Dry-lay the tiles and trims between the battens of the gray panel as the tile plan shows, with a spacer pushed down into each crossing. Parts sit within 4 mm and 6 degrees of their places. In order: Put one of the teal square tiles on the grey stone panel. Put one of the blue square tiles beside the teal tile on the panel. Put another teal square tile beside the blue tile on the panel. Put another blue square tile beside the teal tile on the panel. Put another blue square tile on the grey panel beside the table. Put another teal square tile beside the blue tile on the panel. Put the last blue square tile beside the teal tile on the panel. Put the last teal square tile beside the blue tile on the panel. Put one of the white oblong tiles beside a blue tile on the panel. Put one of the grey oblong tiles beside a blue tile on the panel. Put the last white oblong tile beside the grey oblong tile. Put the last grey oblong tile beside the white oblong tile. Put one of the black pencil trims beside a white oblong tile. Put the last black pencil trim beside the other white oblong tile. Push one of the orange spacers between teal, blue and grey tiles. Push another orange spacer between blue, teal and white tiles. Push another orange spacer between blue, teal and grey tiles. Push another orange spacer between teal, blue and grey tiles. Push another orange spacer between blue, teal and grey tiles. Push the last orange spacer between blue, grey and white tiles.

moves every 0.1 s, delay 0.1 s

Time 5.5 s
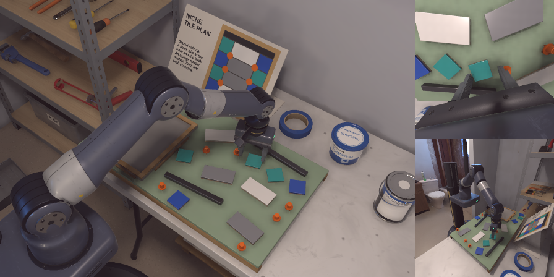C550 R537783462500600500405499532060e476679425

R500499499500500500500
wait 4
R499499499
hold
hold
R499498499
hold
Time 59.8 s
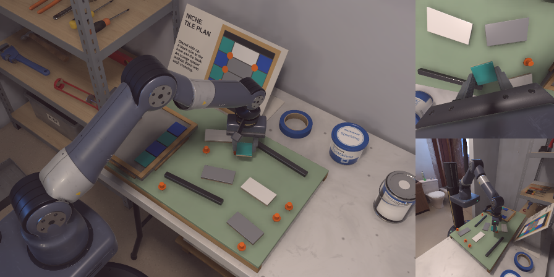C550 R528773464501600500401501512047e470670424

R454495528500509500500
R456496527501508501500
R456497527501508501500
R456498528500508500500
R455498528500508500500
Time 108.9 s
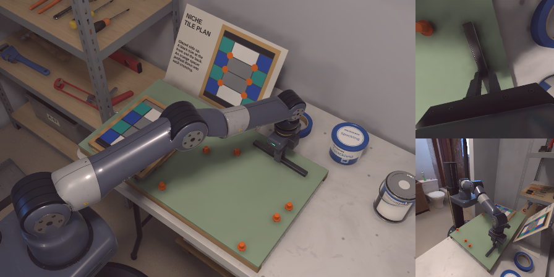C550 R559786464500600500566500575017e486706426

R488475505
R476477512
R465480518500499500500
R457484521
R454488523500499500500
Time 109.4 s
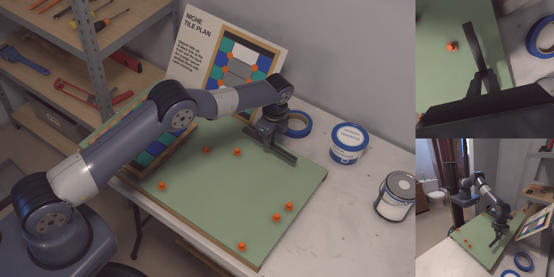C550 R547775470500600501566499576017e481691427

R452490524
R452493524500499501500
R452495524500499501500
R452496524500499500500
R453497523500499500500
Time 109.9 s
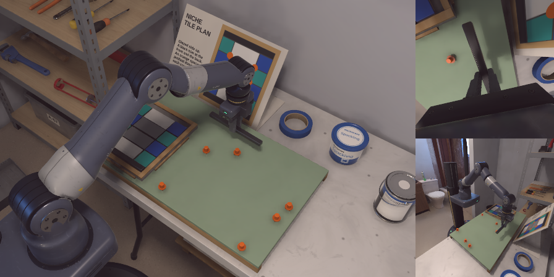C550 R521771483500600500564500576017e466675433

R453498523
R453499524500499501500
R453501523500498500500
R453502523
R453503523
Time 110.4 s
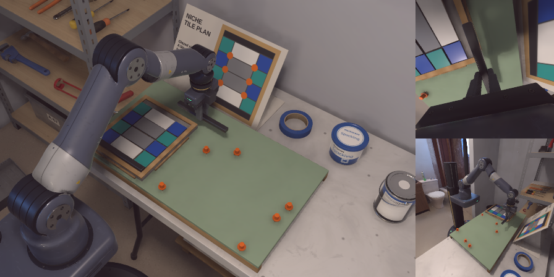C550 R495772496501600500563500578017e453668440

R454505523501499501500
R456508521
R460510520500499500500
R468512516500499500500
R478512510
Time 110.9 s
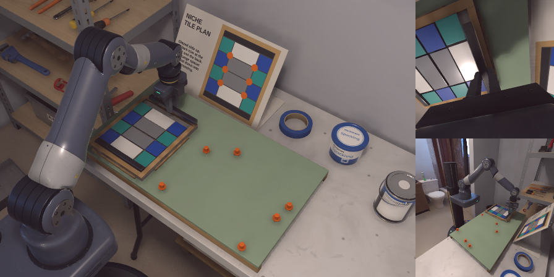C550 R472776509500600500561500579017e441668447

R488507504
R497501501
R500499499
hold
hold
hold
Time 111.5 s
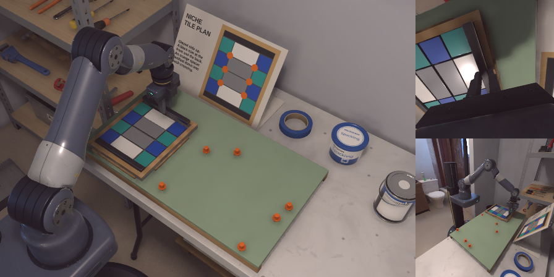C550 R468779511500600500561500579017e439670450

hold
R501498499
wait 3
R500502498
R499505498
R499506499
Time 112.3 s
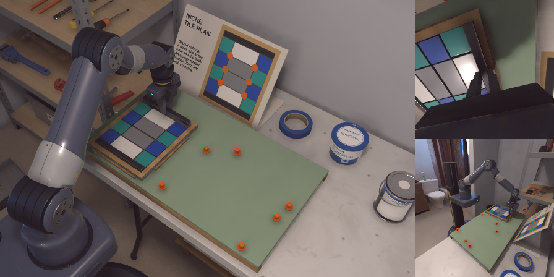C550 R468780511500600500561500579017e439670450

R500506499500500500510
R500504499500500500505
R500500499
R500491499
R501484498501499500500
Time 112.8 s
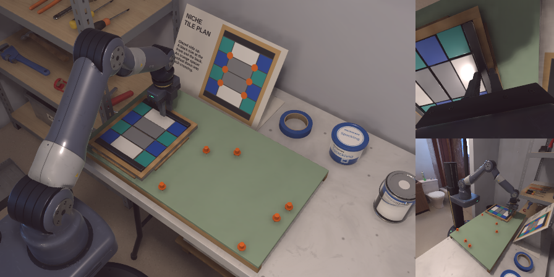C550 R468782511500600500561500579022e439672451

R505480492500495500500
R510479486500490500500
R517481478500486500500
R522486471500483500497
R525490467500482500500
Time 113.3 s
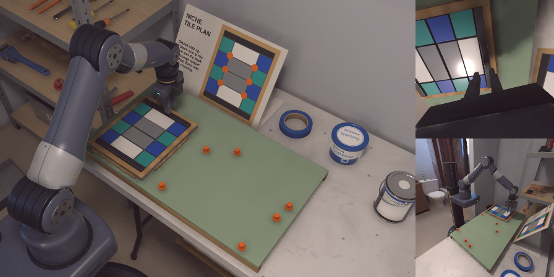C550 R473772504500600501547499588022e440665445

R526494466500482500500
R526498465500482500500
R526500465500481500500
R526504466499481499500
R525507467499482499500
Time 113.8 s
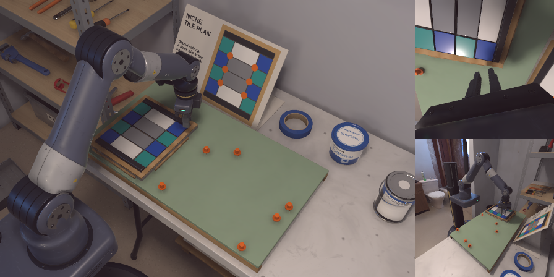C550 R488771485500600501513499599019e447659435

R522510470500482500500
R519513474500482500500
R514515482500485500500
R508514488500489500500
R503509494500494499500
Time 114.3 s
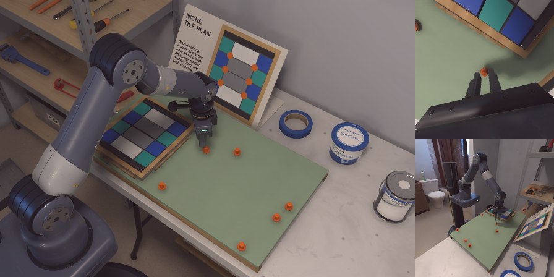C550 R498778472500600501482499598019e454660430

hold
hold
hold
hold
R505502501
R510507502
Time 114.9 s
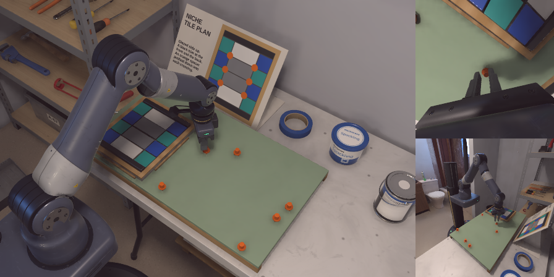C550 R499779471501600501478500598019e456661430

R507512501
R502513500
R500510499
R500507499
hold
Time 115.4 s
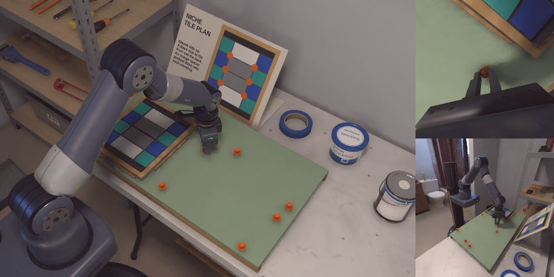C550 R501785472501600500479500598019e459666432

R499500499
R499499499500500500488
hold
hold
hold
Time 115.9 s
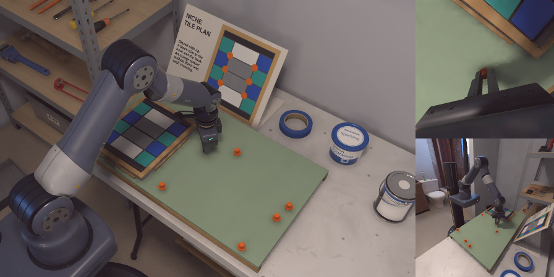C550 R501786472501600500479500598013e459666432

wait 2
R500490499
R499480499
R493476499500496500500
R485477499500491500500
R475480499500487500500
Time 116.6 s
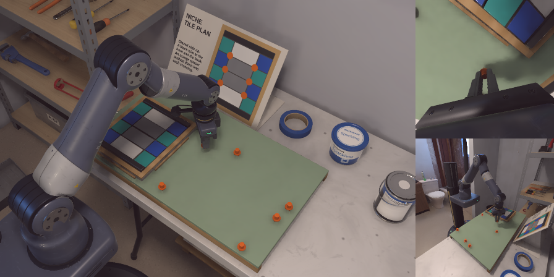C550 R499778472501600501474500597013e456662430

R466483498500484501500
R460488498500483501500
R458492498500483500500
R458496498500483500500
R458499498500483500500
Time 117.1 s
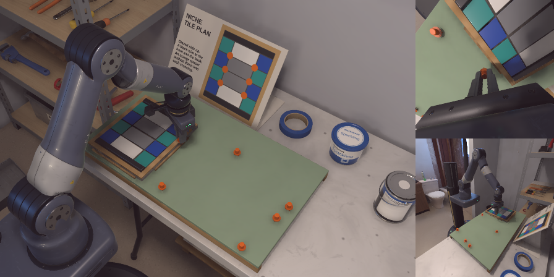C550 R477771471501600501444500583013e442651427

R457502498500483500500
R459505498500483500500
R463509498500483501500
R469512498500484501500
R478514498500487500500
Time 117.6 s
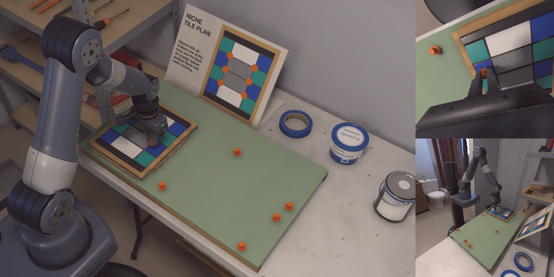C550 R458775470501600500422500563013e434648428

R485514499500490500500
R493509499500494501500
hold
hold
hold
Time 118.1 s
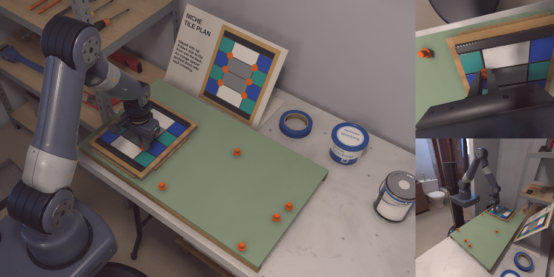C550 R452780470500600500415500552013e432650431

R500500500
R500501500
R500503500501499499500
R500504500
R499505499500500500500
R500505499
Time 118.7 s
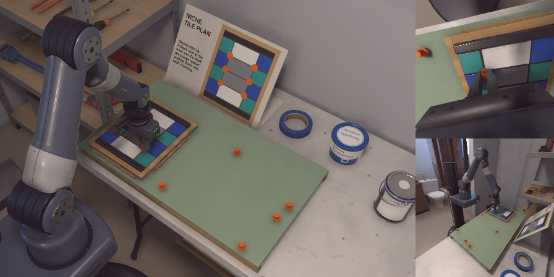C550 R452781471501600501414500552013e432650432

R500504499
R500504499
R500499499
hold
hold
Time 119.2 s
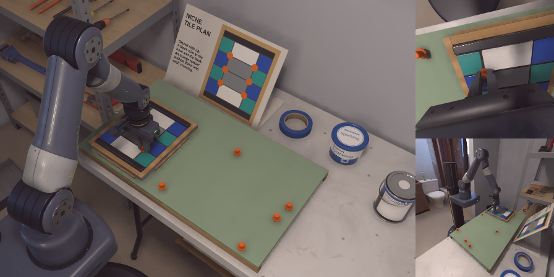C550 R452782471501600501414500552013e433651433

R500500499
hold
hold
R500500499500500500510
R500500499500500500509
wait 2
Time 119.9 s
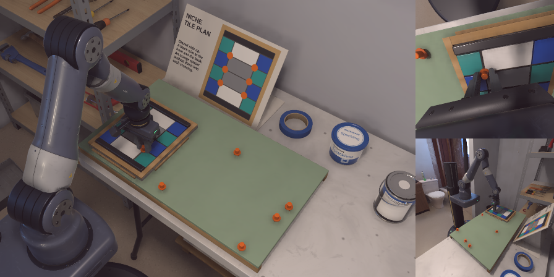C550 R452782470501600501414500552022e433651433

R500496500
R500487500
R501480498500501500500
R502479493500505500500
R504481488500509500500
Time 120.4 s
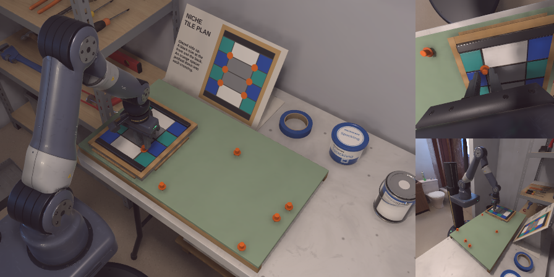C550 R453775469501600501416500555022e431647428

R507483480500513500500
R510486474500515500500
R511491470500516500500
R512496468500516500500
R513500466500516500500
